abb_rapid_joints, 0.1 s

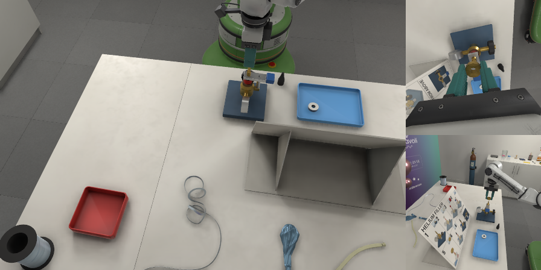R joints -54 43 64 95 -40 -111 -111, 798 55 192, 1 0 -100, -100 -4 -1, 29. Torso joints 543. Base. Camera 1488 98 829, -54 -15 -83, -22 97 -3
MoveAbsJ [-54.5,42.5,63.5,95.3,-40.3,-111.3,-111.0], vmax, fine, tool0;
g_MoveTo 28.8;
Set_torso [543.4];
Set_base [0.0,0.0,0.0];

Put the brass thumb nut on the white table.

MoveAbsJ [-53.6,49.3,68.1,95.9,-48.6,-110.1,-110.9], vmax, fine, tool0;
g_MoveTo 0.0;
Set_torso [542.5];
